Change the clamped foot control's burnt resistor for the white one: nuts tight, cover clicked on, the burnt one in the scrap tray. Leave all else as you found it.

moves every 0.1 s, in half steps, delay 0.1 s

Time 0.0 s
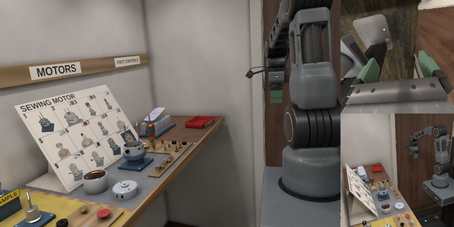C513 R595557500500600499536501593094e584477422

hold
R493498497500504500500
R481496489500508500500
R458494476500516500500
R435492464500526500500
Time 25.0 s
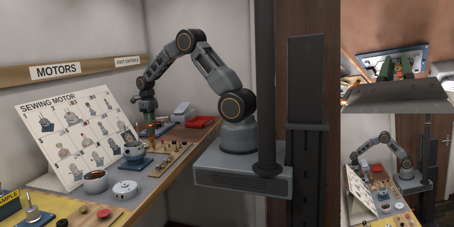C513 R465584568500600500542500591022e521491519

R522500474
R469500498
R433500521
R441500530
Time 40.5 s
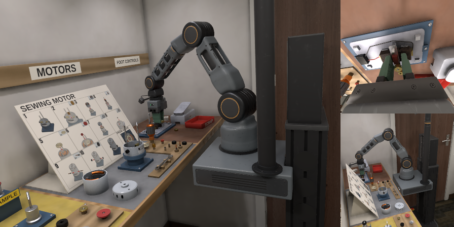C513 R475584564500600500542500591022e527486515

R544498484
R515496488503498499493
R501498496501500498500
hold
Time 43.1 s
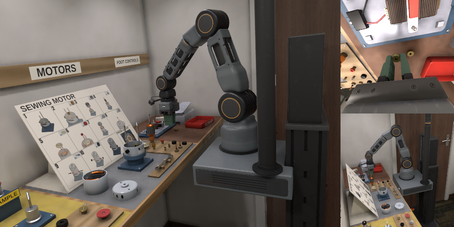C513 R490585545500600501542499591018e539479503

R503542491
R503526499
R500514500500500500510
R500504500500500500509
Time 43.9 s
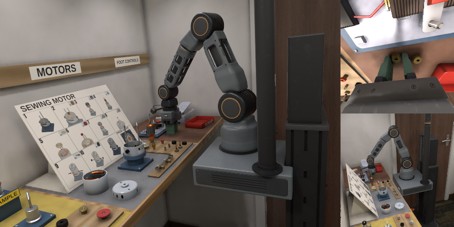C513 R491594543500600500542500591027e535480506

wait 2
R500486500
R497468503500500500496
R489446513
R478434526
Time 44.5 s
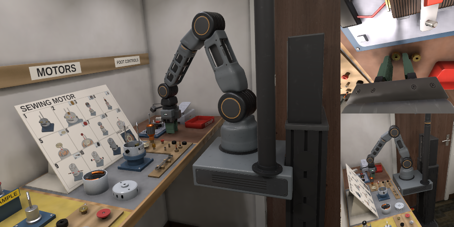C513 R491591543500600500542500591027e536480505

R465444545
R452464559
R442484571
R442496571
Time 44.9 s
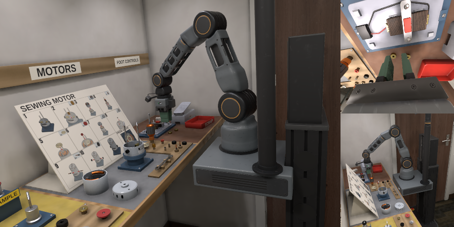C513 R484580552500600500542500591023e536480506

R456506554
R473512535
R488518517
R495522507
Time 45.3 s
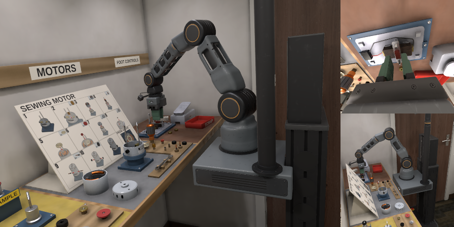C513 R474580563501600500542500591023e528485514

R498520499
R501512498
hold
hold
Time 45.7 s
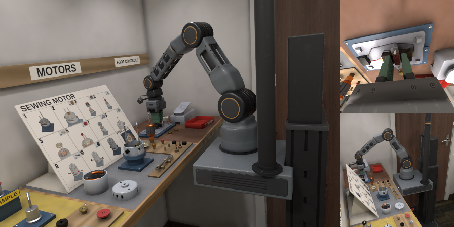C513 R473584564500600500542500591023e526487516

R500500500500500500486
hold
hold
hold
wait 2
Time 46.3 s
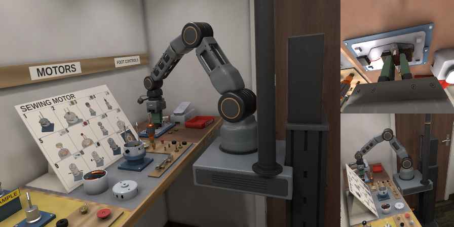C513 R474584564500600500542500591012e526487516

hold
R500500500500500500497
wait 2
R500492500
R500484500
R500474500
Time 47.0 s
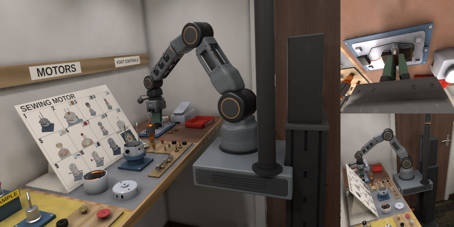C513 R474583564500600500542500591011e526487516

R498472499
R494470500
R485474499
R463486498
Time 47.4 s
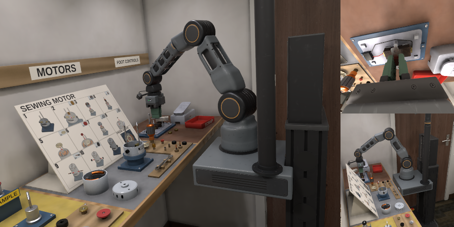C513 R473577564500600500542500591011e528485514

R438498495
R417506495
R407510493
R412520493
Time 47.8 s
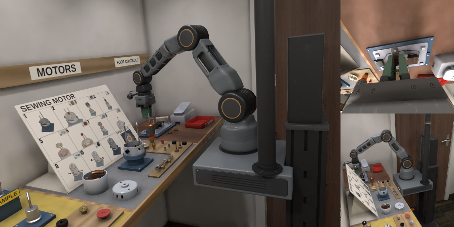C513 R459577563501600500542500591011e522489516

R422532492499500502500
R443546495
R458558498
R477554498
